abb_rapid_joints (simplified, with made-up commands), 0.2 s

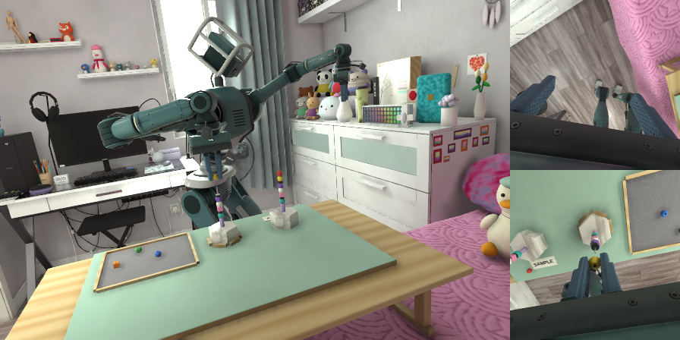R joints 96 118 -84 129 -85 101 -118, 216 -474 985, 0 0 -100, -77 -64 0, 16. L joints 126 42 -113 74 -65 100 -151, 517 295 1134, 0 0 -100, 0 -100 0, 110. Torso joints 370. Base. Camera 649 -1224 1197, -37 90 -24, 93 35 -11
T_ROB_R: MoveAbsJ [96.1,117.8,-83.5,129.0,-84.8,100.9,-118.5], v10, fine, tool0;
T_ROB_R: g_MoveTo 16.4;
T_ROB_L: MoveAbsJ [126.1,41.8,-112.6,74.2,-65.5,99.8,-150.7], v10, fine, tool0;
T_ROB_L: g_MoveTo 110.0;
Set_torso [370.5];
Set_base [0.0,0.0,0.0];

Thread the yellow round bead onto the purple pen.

T_ROB_R: MoveAbsJ [95.3,118.4,-85.4,129.2,-86.1,98.7,-119.0], v60, fine, tool0;
T_ROB_R: g_MoveTo 0.1;
